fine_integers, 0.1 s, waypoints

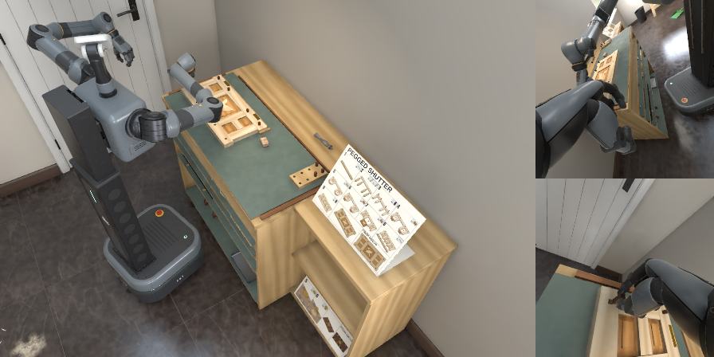R 552 204 912, 0 0 -100, 59 81 0, 0, tips 17 37 123, 24 56 125, 6 45 63, -14 43 56. L 368 452 1004, 0 0 -100, -17 99 0, 20, tips 17 -21 107, 26 -72 109, 6 -44 75, -13 -40 67. Base. Camera -488 -1356 2294, 47 45 -76, 69 -73 0
55228,20425,91172,9657,29855,3,0,1671,3682,12332,2433,5644,12487,560,4489,6341,-1359,4314,5622,36808,45242,100401,-2686,31287,-60,2024,1701,-2115,10727,2625,-7182,10887,560,-4396,7455,-1310,-4023,6663,0,0,0

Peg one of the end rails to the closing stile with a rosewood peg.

54975,20658,90754,10455,29645,676,0,2064,4991,11919,2336,4412,11993,560,4497,6342,-1340,4323,5623,36809,45237,100410,-2583,31272,-114,2086,1697,-2136,10718,2584,-7102,10881,560,-4334,7443,-1327,-4013,6557,-9,-1,4
